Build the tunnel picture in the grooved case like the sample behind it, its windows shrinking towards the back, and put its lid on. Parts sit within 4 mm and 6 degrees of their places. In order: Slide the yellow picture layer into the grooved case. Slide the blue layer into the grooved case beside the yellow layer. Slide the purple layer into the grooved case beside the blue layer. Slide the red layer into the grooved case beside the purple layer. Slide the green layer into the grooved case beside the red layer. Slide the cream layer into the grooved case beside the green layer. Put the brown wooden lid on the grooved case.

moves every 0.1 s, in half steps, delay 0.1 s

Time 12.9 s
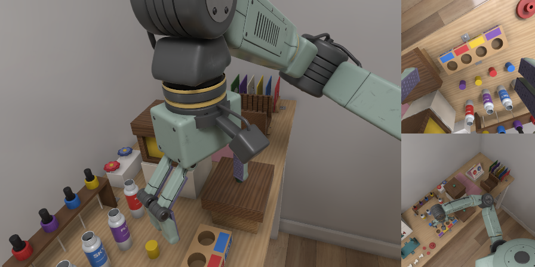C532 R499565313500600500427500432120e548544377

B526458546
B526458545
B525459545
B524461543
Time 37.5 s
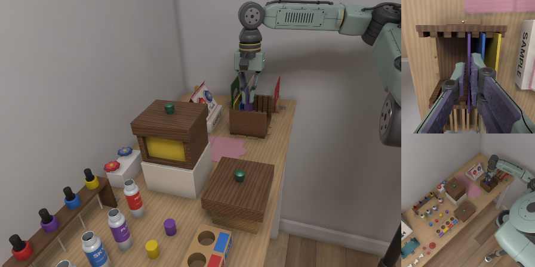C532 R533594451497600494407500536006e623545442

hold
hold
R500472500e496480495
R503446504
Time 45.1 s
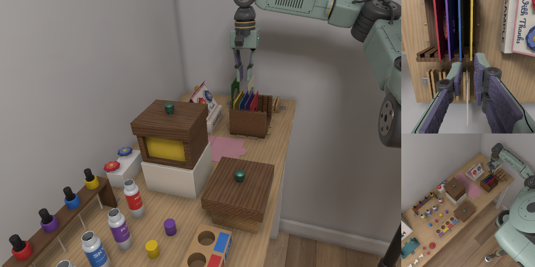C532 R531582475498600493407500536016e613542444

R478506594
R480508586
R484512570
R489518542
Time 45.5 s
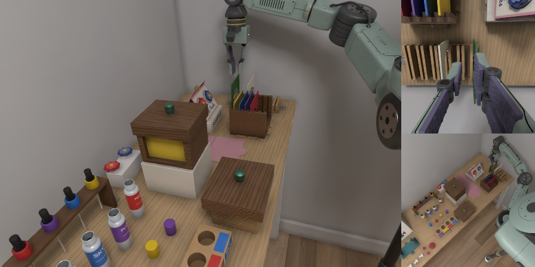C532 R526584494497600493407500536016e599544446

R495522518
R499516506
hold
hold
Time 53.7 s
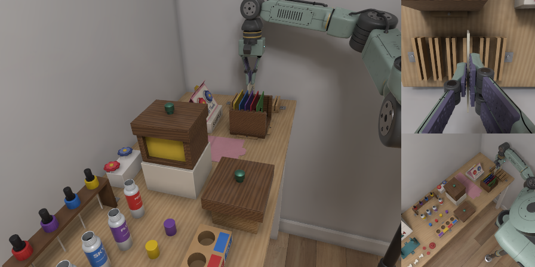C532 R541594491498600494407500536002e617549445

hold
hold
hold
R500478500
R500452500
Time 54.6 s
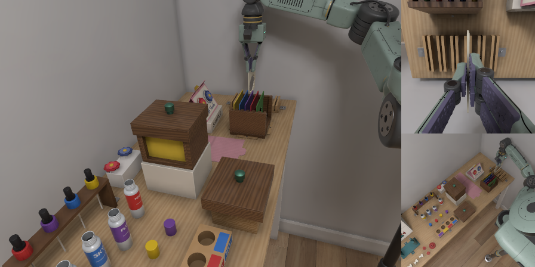C532 R541577490497600494407500536002e613539443

R506436445e517466484
R509470412e548480482
R512490396e558488480
R512498391e555492481
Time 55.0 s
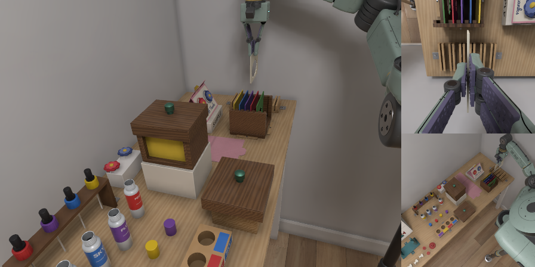C532 R542564476497600496407499536002e621533439

R512502391e550494481
R511504393e543494482
R510514408e534500486
R507526427e527506491
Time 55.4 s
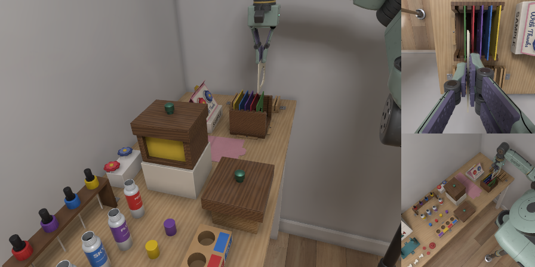C532 R545565453498600496407499536002e630532435

R504534462e519514499
R502534488e510516503
R501522498
hold
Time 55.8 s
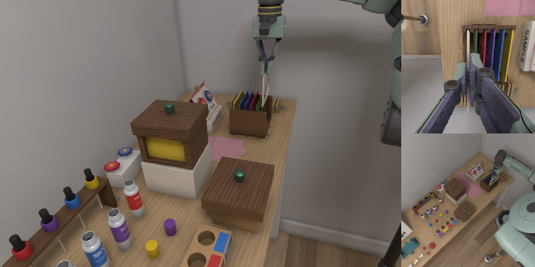C532 R545571446498600495407500536002e633534435

hold
R499506502497500501500
R499514502
R499520502
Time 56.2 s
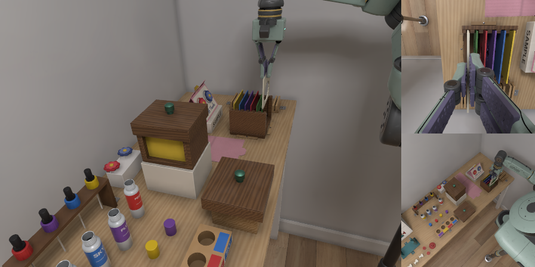C532 R545572446497600493407500536002e633535435

R500526500
R500540500
R500556500
R500562500e511526506
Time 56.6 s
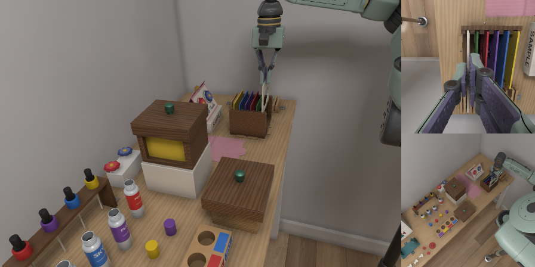C532 R545580446497600493407500536002e634540436

R500560500e510520503
R502550501
R502534501
R500518500
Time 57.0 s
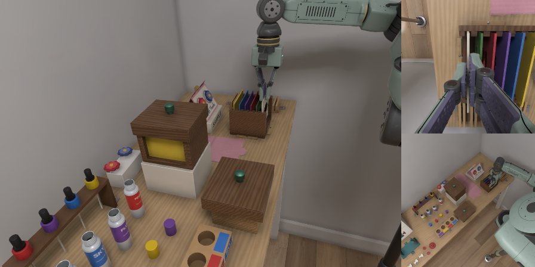C532 R545592446497600493407500536002e636544437

R500508500500500500510
hold
R500502500500500500503
hold
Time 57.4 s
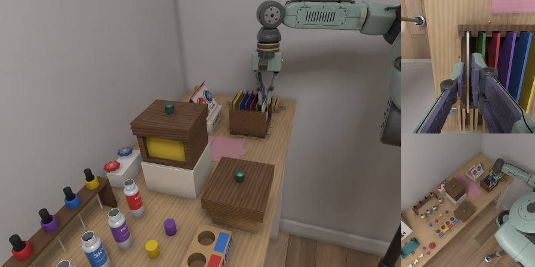C532 R546594446497600493407500536014e636545437

hold
hold
hold
hold
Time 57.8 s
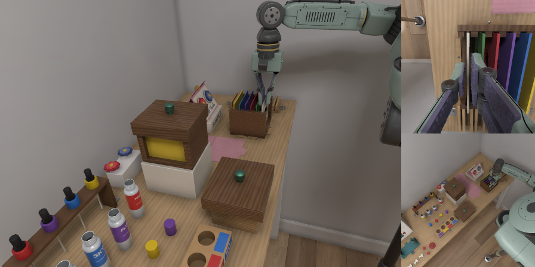C532 R545594446497600493407500536007e636545437

hold
R500470500
R498442495
R490434468
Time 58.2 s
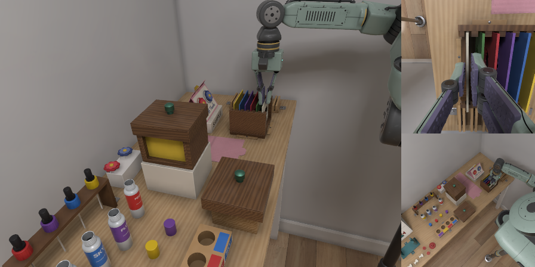C532 R545589446497600493407500536007e635542437

R478444439500500500533e481456493
R469462416503500499500
R463478402
R463492397501500498500e454484510
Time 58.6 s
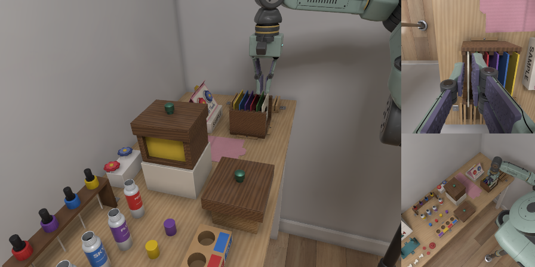C532 R540579432497600495407499536016e629534436

R462498395e443498518
R462500395500500500500e437494517
R463500397502500501500e425500519
R464500396501500498500e417492513
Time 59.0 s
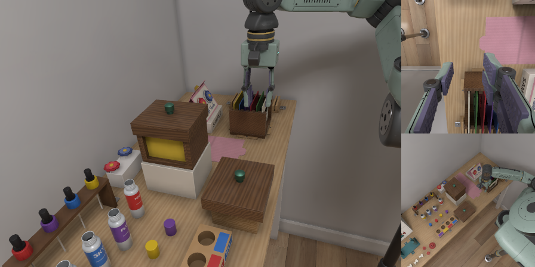C532 R532578409498600497407500536040e615532440

R463502397501500498500e409488507
R462500395e399492504
R461500394500500500500e395484493
R463500397500500500500e390490486
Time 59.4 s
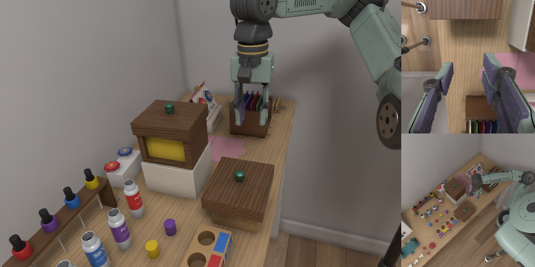C532 R524578385499600498407500536040e593528439

R465502398502500501500e391486475
R466506406e395494472
R470512419500500500500e403508474
R481522450e439512484
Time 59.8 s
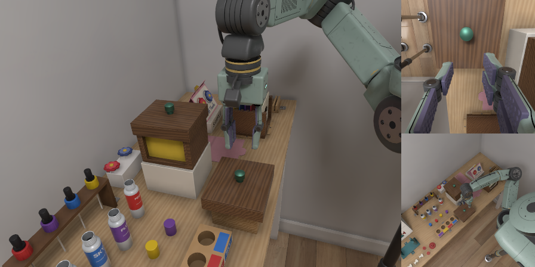C532 R516579364500600500407500536040e569527434

R492528480e477512497
R498518495
R500506500
hold
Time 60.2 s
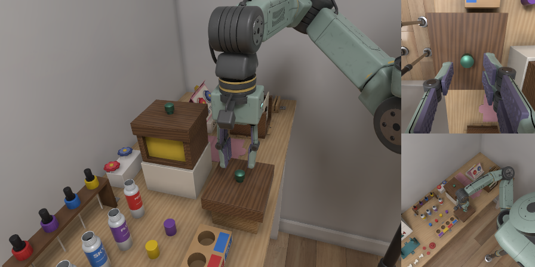C532 R515583359500600500407500536040e566529433

hold
R502522501
R504544500
R504548502
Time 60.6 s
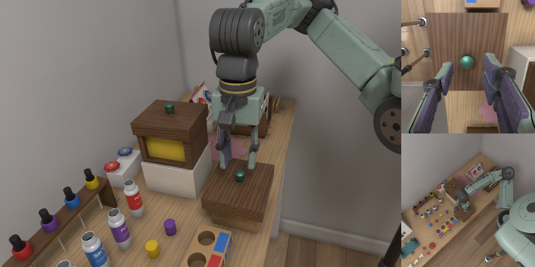C532 R515587359500600500407500536040e566530434

R502538501500500500471
R500524500
hold
hold
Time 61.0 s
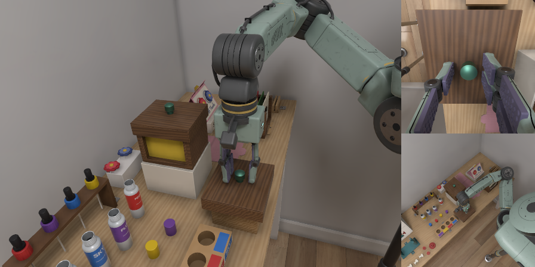C532 R515594359500600500407500536032e565532435

R500500500
hold
hold
hold
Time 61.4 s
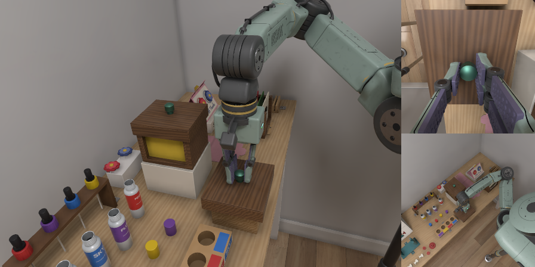C532 R515594359500600500407500536020e565532435

hold
R500478500
R499454502
R502432510
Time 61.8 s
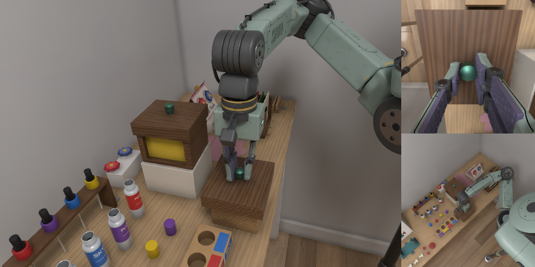C532 R515589360500600500407500536020e566531434

R506422523
R513442557
R519474589
R522494604e583534536
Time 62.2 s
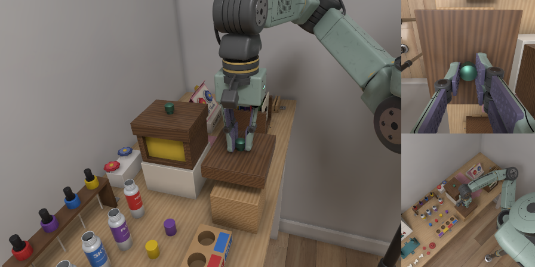C532 R518577371499600499407500536020e577532438

R524500605e581536531
R524502605e589518519
R522502604e591500507
R524500605e580512506
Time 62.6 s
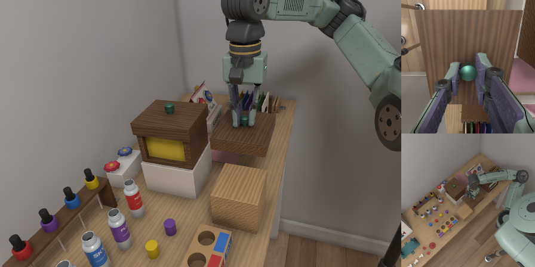C532 R523577394500600499407500536020e597536443

R524500605e570520505
R522500604e571500494
R522500606e563498492
R523500602e549512496
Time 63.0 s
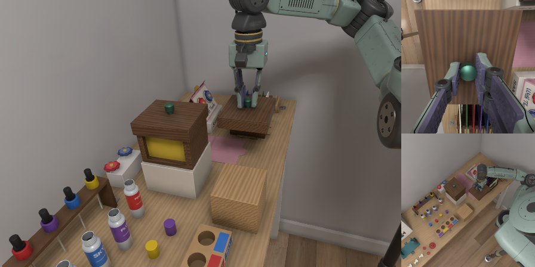C532 R528577418500600499407500536020e612539443

R523500602e545502492
R522500606e541486485
R522500604e530496491
R520502592e519510499
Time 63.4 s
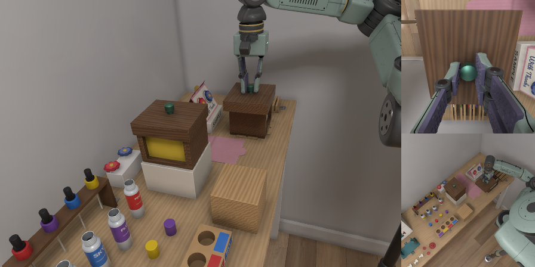C532 R533577441500600499407500536020e621539441

R517506579
R510514550
R503520524
R499516506
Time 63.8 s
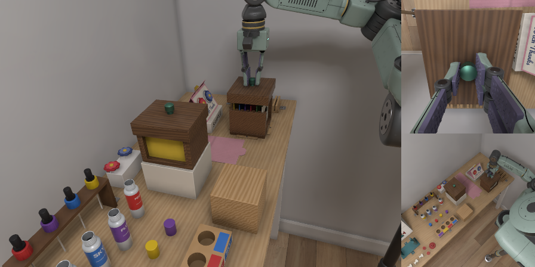C532 R536580453500600499407500536020e623543442

hold
hold
hold
hold
R500508500
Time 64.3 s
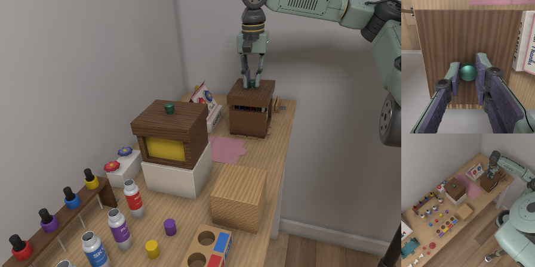C532 R536580453500600500407500536020e623543442

R502518501
R502524501
R500522500
R501518498
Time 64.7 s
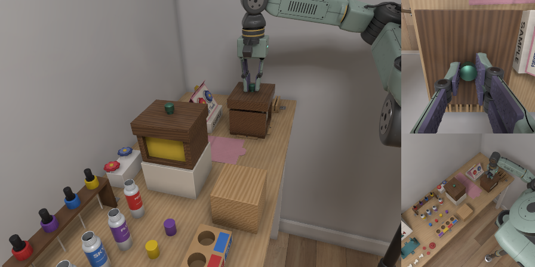C532 R536585453500600500407500536020e623545442

R501514498
R500512500
R500510500
R500508500
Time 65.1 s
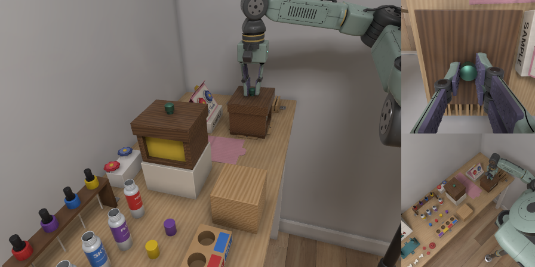C532 R536588453500600500407500536020e624547443

R500506500
hold
hold
R500502500500500500512
hold
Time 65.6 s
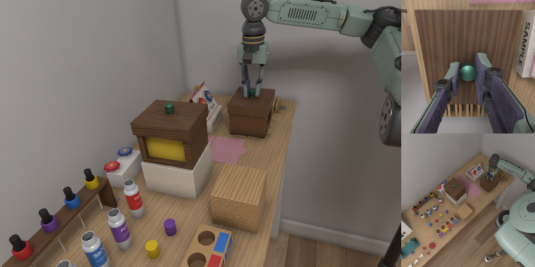C532 R536589453500600500407500536021e624547443

hold
hold
hold
hold
R500492500500500500528
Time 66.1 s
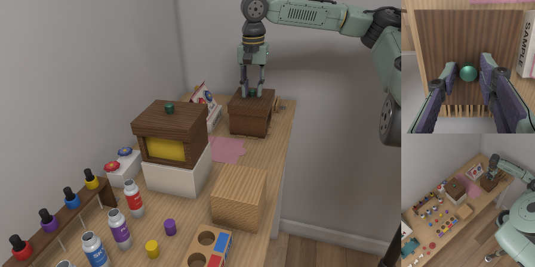C532 R536589453500600500407500536032e624548443

R500476500e497484496
R500458500e497474494
R500446500e492470494
R500436500e490468493
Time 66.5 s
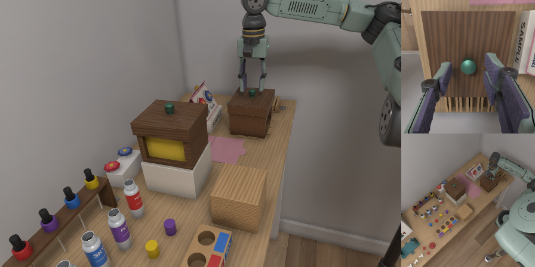C532 R536581453500600500407500536052e623543442

R498434499e489466492
R500442500
R500454500
R500470500
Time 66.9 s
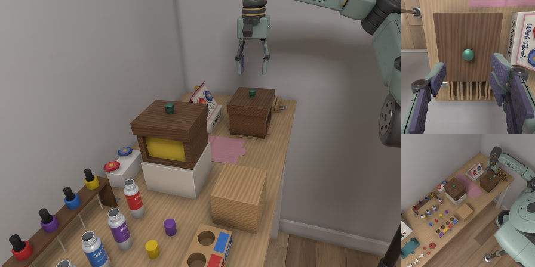C532 R536568453500600500407500536060e621537440

hold
hold
hold
hold
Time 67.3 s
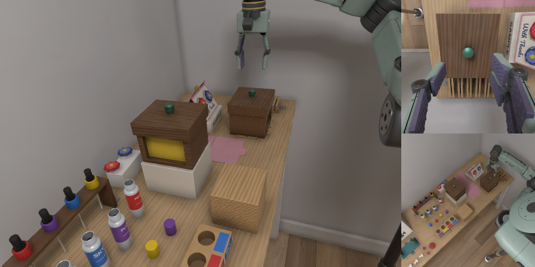C532 R536566452500600500407500536060e620536440

hold
hold
hold
hold
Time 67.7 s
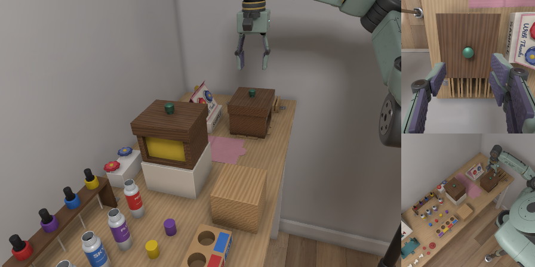C532 R536566452500600500407500536060e620536440

hold
hold
hold
hold
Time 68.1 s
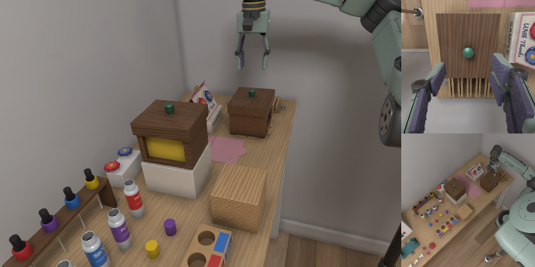C532 R536566452500600500407500536060e620536440

done
